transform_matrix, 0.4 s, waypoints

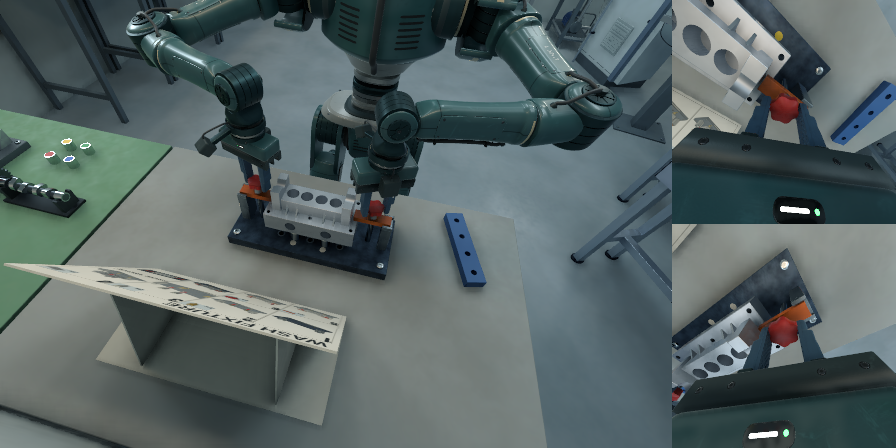R 421 -180 141, 0 0 -100, -31 -95 0, 36. L 423 78 140, 1 0 -100, -46 89 0, 36. Base. Camera 863 77 618, -62 -11 -78, -24 97 6
right matrix: 0.949 -0.314 -0.002 0.421 -0.314 -0.949 0.003 -0.180 -0.003 -0.003 -1.000 0.141; gripper: 0.036
left matrix: -0.890 -0.456 0.010 0.423 -0.456 0.890 0.001 0.078 -0.009 -0.003 -1.000 0.140; gripper: 0.036
base: 0.000 0.000 0.000

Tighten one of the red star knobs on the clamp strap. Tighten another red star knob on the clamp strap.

right matrix: 0.336 -0.942 0.015 0.422 -0.942 -0.335 0.014 -0.180 -0.008 -0.019 -1.000 0.140; gripper: 0.000
left matrix: -0.904 0.427 -0.004 0.421 0.427 0.904 0.009 0.077 0.007 0.006 -1.000 0.139; gripper: 0.026
